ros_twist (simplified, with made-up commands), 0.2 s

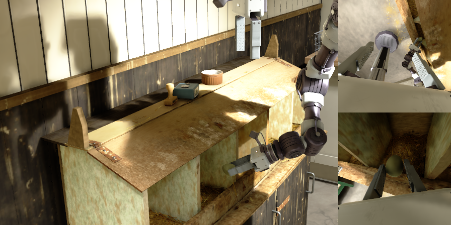R 399 -357 158, 84 -31 -44, -35 -94 0, 45. L 440 -75 631, 0 0 -100, 0 -100 0, 104. Camera 823 1034 854, -15 -94 -31, -98 17 -4

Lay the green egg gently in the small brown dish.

right_twist: {linear: {x: -0.193, y: 0.005, z: 0.112}, angular: {x: 0.08, y: 0.26, z: 0.50}}
right_gripper: {position: 0.042}
left_twist: {linear: {x: 0.000, y: 0.000, z: 0.000}, angular: {x: 0.00, y: 0.00, z: 0.00}}
left_gripper: {position: 0.104}
